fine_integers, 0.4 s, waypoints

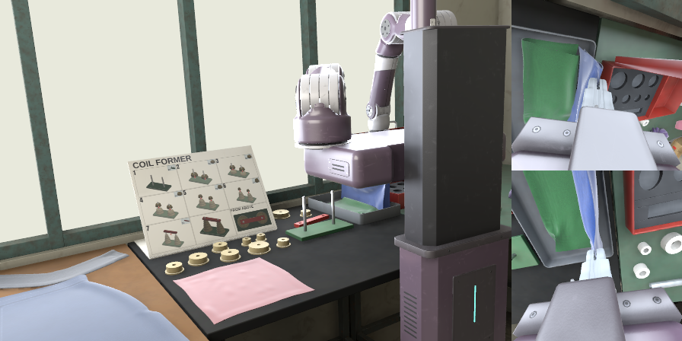R 387 -243 137, 0 -2 -100, 8 -100 2, 2. L 562 -231 137, 18 -36 -92, 7 -92 38, 2. Base. Camera -828 747 460, 90 -39 -18, -41 -91 -7
38689,-24267,13743,31178,1182,-29,235,56167,-23119,13749,27473,1455,2240,228,0,0,0

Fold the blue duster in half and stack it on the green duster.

38453,-21863,12537,30812,1165,53,0,55978,-20768,12518,27676,1459,2169,0,-8,8,-1
